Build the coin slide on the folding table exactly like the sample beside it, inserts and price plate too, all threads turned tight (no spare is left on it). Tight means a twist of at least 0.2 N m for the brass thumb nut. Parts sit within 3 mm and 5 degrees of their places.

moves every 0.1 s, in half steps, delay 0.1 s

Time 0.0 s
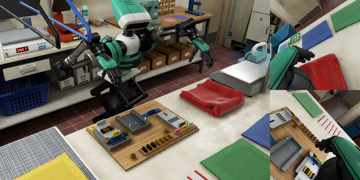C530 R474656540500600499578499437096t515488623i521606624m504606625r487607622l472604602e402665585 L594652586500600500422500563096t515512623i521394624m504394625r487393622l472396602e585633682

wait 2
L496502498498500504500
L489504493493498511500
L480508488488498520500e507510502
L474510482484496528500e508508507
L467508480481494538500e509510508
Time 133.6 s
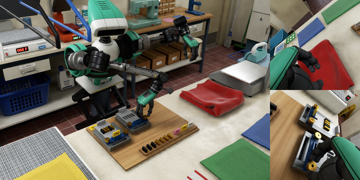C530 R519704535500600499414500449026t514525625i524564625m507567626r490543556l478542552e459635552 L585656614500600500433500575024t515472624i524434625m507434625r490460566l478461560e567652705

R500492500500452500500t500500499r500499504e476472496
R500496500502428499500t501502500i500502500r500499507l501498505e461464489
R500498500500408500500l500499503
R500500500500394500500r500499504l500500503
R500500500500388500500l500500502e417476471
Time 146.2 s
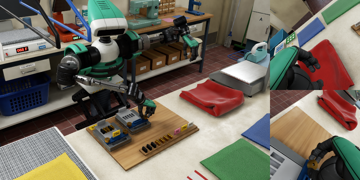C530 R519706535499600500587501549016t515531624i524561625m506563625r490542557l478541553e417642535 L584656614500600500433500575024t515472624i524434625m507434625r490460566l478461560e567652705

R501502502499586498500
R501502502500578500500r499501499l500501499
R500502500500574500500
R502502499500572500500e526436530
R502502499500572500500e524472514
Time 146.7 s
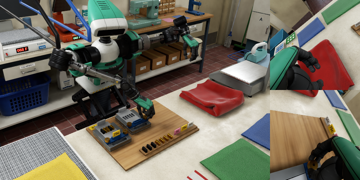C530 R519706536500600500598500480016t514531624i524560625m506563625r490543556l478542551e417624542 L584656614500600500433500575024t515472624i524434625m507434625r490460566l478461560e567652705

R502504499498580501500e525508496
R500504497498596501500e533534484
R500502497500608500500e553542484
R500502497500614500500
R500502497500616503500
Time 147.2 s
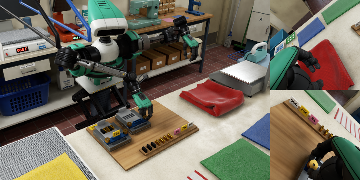C530 R519706536501600501555500416016t514531624i524560625m506563625r490543556l478542551e427628541 L584656614500600500433500575024t515472624i524434625m507434625r490460566l478461560e567652705

R499502498500616503500
R499502498500616503500t503516495i498495498e602512530
R499502498501616502500
R499500498501612502500e586524532
R499500498501606502500
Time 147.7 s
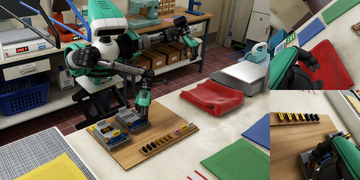C530 R519706536501600500468500405016t515530624i524560625m506563625r490543556l478542551e447630546 L585656614500600500433500575024t515472624i524434625m507434625r490460566l478461560e567652705

R500502500501592502500e559526527
R500500500501572502500
R498500501501546502500t501508498i500497499m500496498
R498500501t500499500i500499500m500499500
R498498501i500501500m500501500
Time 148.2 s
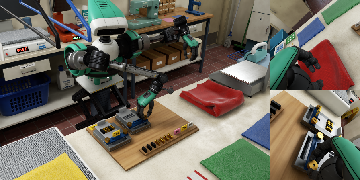C530 R519706535500600499413500451017t515530624i524560625m506563625r490543556l478542551e460636552 L585656614500600500433500575024t515472624i524434625m507434625r490460566l478461560e567651706

R498496501t500499500i499502500m500501500
R498492501t500498500i500502500m500502500
R500490500t500498500i500503500m500503500
R500488500500492500500t501498500
R498490501500478500500t501499500i500503500r500499502l500499502
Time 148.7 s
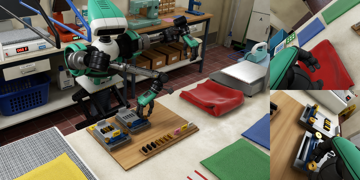C530 R519705535500600500413500451023t514527624i524563625m506566626r490543556l478542551e459636552 L585656614500600500433500575024t515472624i524434625m507434625r490460566l478461560e567651706

R498492501500454500500i500503500m500501500r500499504e477476493
R500498500502430499500r501497505l501498505e459464489
R500500500502410499500r500499506l501499503
R500498500500396500500l501498503
R498498501500388500500r500501503l501499504e417474471
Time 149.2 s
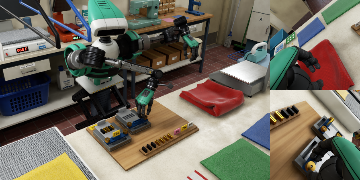C530 R519704535500600500444500417026t515526624i524567625m506568626r490540562l478540555e452630549 L585656614500600500433500575024t515472624i524434625m507434625r490460566l478461560e567652705

R498498501502386499500r500500502l501499503
R500500503502386499500r500500502l500500502e403496469
R501502502502386499500
R500500500502384499500e398520473
R499500498502384499500
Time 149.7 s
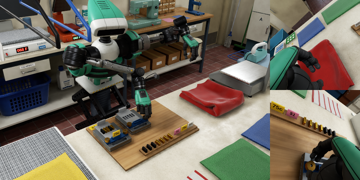C530 R519704536499600501549501413027t515526624i524567625m506568626r490540566l479539559e424628540 L584656614500600500433500575024t515472624i524434625m507434625r490460566l478461560e567652705

R497500500500392497500e424532483
R497502500500406497500
R499500498502414499500
R502500499502416499500e476558483
R502500499502416499500e492582481
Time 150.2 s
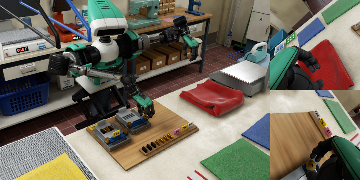C530 R519703536499600500598501482027t515526624i524567625m506568626r490540566l479539559e411638536 L584656614500600500433500575024t515472624i524434625m507434625r490460566l478461560e567651705

R499500496503414500500e510594480
R496502495501404502500e532588485
R498500497502392499500
R498500501502384499500
R501498502502382499500
